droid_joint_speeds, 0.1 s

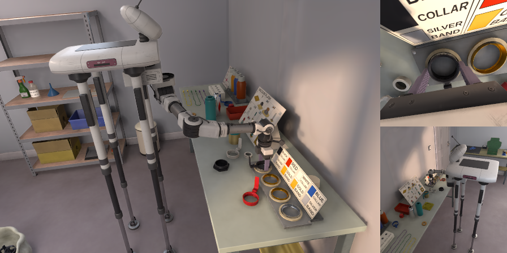R joints 77 81 -95 80 82 -83 4, 714 -347 839, 0 0 -100, 1 -100 0, 70. Torso joints 687. Base. Camera 256 -1408 1669, 7 88 -46, 99 -12 -8

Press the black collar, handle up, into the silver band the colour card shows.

[0.00, 0.00, 0.00, 0.00, 0.00, 0.00, 0.00, 0.25, 0.000, 0.000, 0.000, 0.00]
